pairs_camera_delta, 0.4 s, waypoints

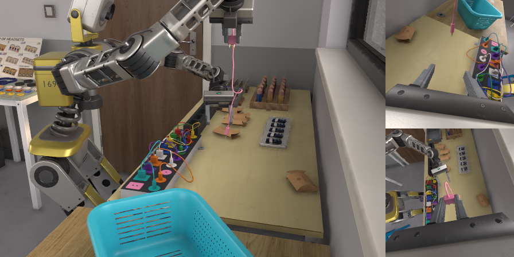R 109 -250 1038, 11 52 85, 99 6 -16, 22. L 96 -27 1341, 0 84 -54, -100 0 0, 70. Base. Camera 1320, 0 -94 -34

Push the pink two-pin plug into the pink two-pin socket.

R: position x=-18 y=-17 z=+38 rotation rx=+1.0 ry=-1.6 rz=-0.9 grip=-22 | L: position x=+0 y=+7 z=-11 rotation rx=-1.9 ry=+0.0 rz=+0.1 | base forward=+0 left=+0 turn_left=+0.0
